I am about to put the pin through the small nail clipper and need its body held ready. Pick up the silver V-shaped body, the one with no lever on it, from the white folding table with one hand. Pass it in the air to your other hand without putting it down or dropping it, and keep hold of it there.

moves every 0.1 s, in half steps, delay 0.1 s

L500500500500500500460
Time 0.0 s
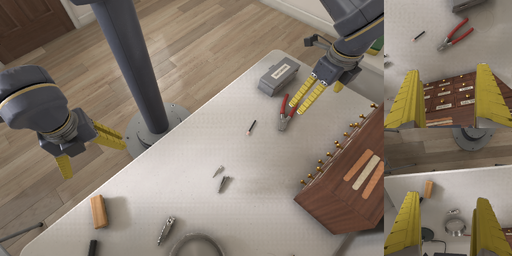C560 R429624302500600500586500551110e343571312 L577631345500600500586500552110e577583431

L487500490494488503460
L464502475487470508460
L440506458480448515500
L420510442473430522460
L409512436469422528460e478550505
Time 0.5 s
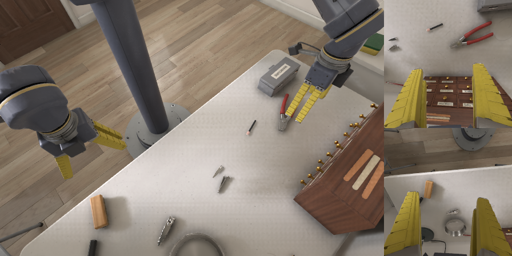C560 R429624302500600500586500551110e343571312 L564632337493599484560517578086e575587431

L406514434470420534460e470560504
L408520434473422542460
L408524434474426548460
L409528436477428552473
L409534436479430557500e434592503
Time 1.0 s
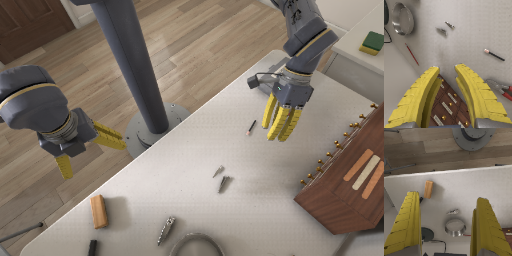C560 R429624302500600500586500551110e343571312 L539638318479585452483545587020e565604430

L413540437480434561500
L415548441482438565500
L420558444485442571500
L424568448486446575500
L442572457489456566500
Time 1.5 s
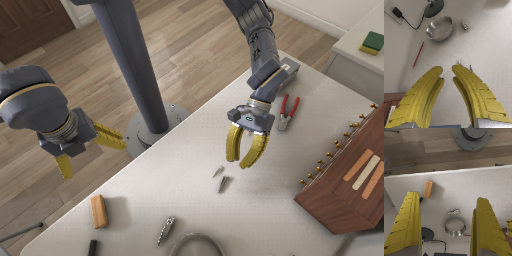C560 R429624302500600500586500551110e343571312 L517651302468559426417521552020e539630431

L460574471491468550500
L476564485494480531500
L487548494
L496528499
L500512500
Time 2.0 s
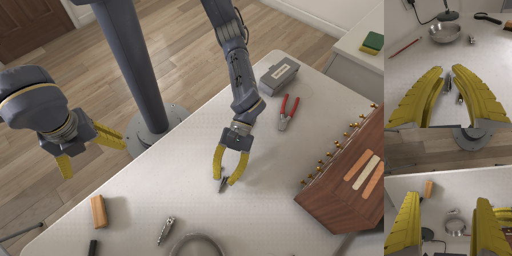C560 R429624302500600500586500551110e343571312 L510666298466547418408500538020e525639432

hold
hold
L500510500
L498520500500502500500
L498522500
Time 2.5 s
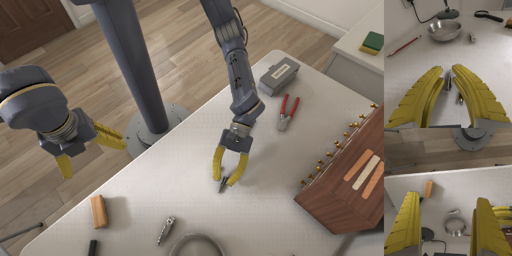C560 R429624302500600500586500551110e343571312 L510668298466547419408500539020e525639432

L500514500
L500508500
L500506500500500500480
hold
hold
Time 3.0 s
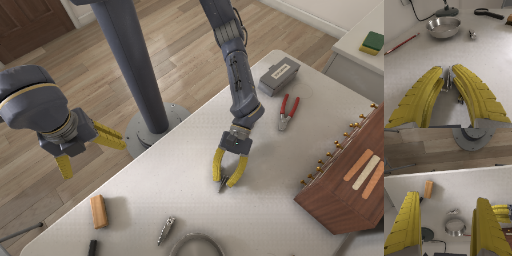C560 R429624302500600500586500551110e343571312 L510670298466547419408500539020e524639432

hold
hold
hold
hold
hold
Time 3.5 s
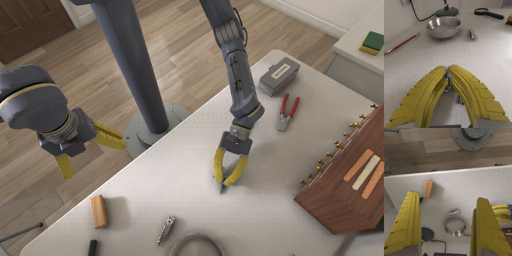C560 R429624302500600500586500551110e343571312 L510670298466547419408500539002e524639432

R504500499500502500460 L500500500
R525498493503512494460 L500494500
R550496485507524489460 L498482500
R578494478512536484500 L498468500496502499500
R597494473515544478500 L496456501491506495500
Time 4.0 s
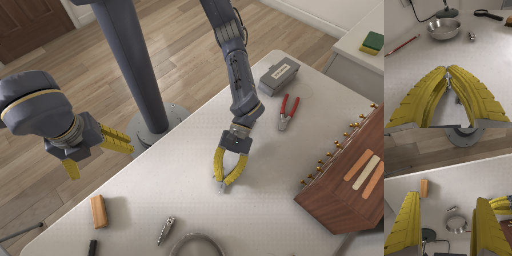C560 R439623299508600505593491535101e350572311 L510666298466546418408501539001e525639432

R605498472517548478460e565526501 L494446501487508492500
R607502474519550479460e571530503 L488438504483508490500
R610508477521550479460 L483438506481508490500
R608516479524548481464 L475440507480510489500
R605526484526548482500 L469444508482510488500
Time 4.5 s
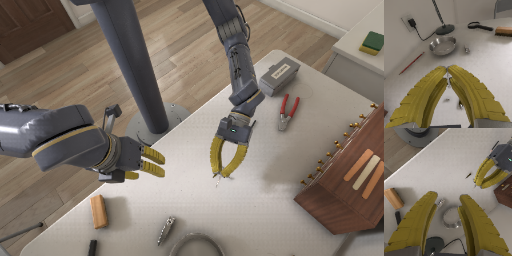C560 R468624292530594516595472487035e370578312 L506650299463537415412517545001e528638435

R599536489528546482500 L467448510483508490500
R582544497524538485500 L465456511483506492500
R563548502519528489500 L467466510485506492500
R541542507509516495500 L475476507489504493500
R523532507 L482486504494504497500
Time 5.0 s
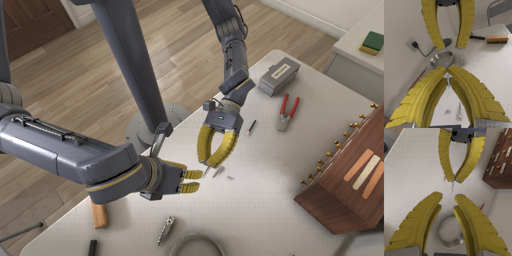C560 R489635291546586524583469453027e385587318 L498639302461528412417530546001e526640438

R511516505 L490494503496502499500
hold
hold
R498502498
R500506500
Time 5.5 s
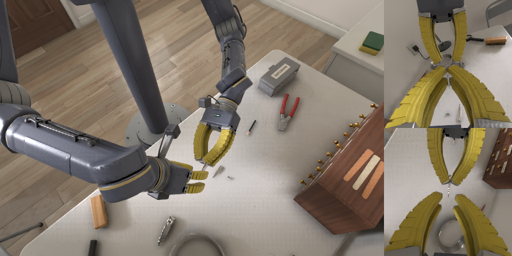C560 R490637292546586523582468453027e386588318 L496639302461527412417532547001e525640438

R510520503500498502500
R521536507501496504500
R521536507
R513526506498498500500
R504514503
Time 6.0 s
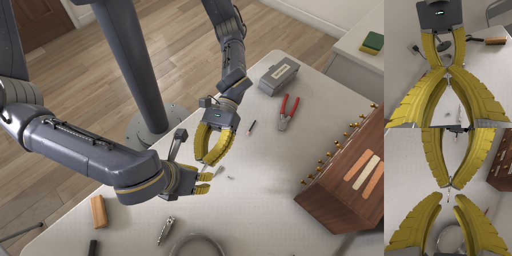C560 R494645293544587524584470455027e392590321 L496639302461527412417532547001e525640438

R502504502
hold
R500498500500500500473
hold
R500500498
hold
R500500500
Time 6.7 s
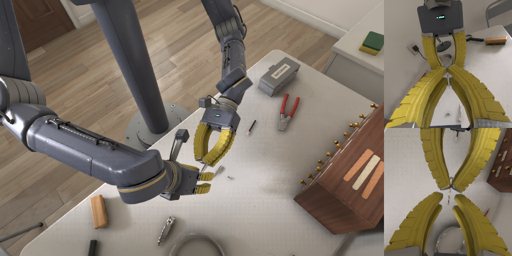C560 R494645293544587524584469455015e393591321 L496639302461527412417532547001e525640438

hold
hold
hold
hold
L500500498500500500529
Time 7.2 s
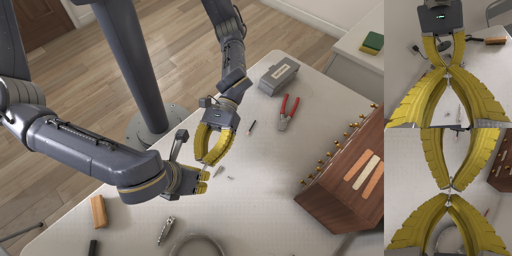C560 R494645293544587524584469455000e392590321 L496639302461527412417532547001e525640438

hold
hold
hold
hold
hold
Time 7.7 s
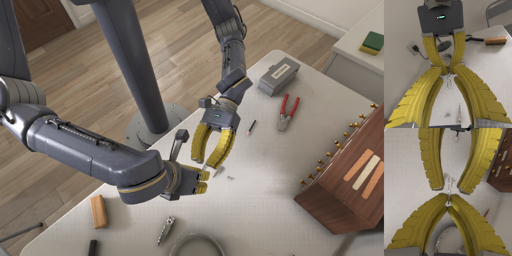C560 R494645293544587524584469455000e393591321 L496639302461527412417532547031e525640438

L504496512
L512492527
L525486551500500500535
L538482574e538490572
L546478589e546482587
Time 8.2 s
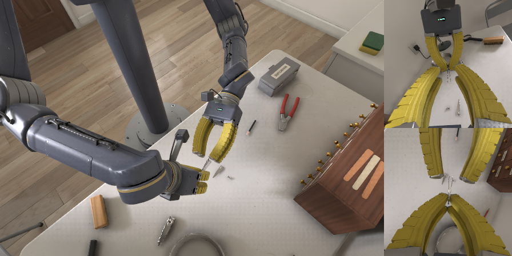C560 R494645293544587524584469455000e393591321 L500636310461527412417532546031e531639449

L548478590e553474592
L545482583e550468584
L537484568
L524490545
L511496519
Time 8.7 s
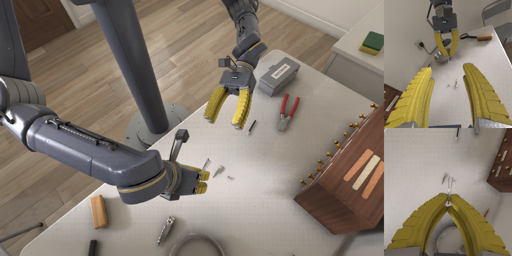C560 R494645293544587524584469455000e392591321 L512631332461527412417532546067e542632469

hold
hold
hold
hold
hold
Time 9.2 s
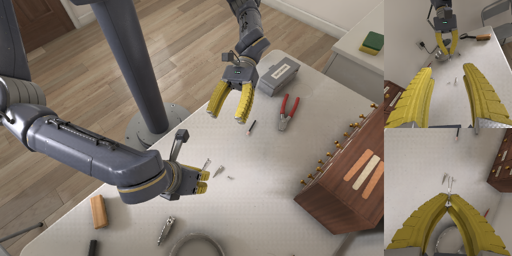C560 R494645293544587524584469455000e393591321 L512631333461527412417532547067e542632469

hold
hold
hold
hold
hold
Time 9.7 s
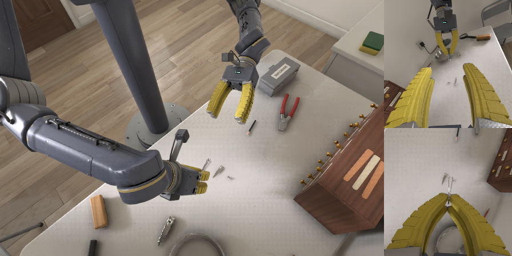C560 R494645293544587524584469455000e393591321 L512631333461527412417532547067e542631469

hold
hold
hold
hold
hold
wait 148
done
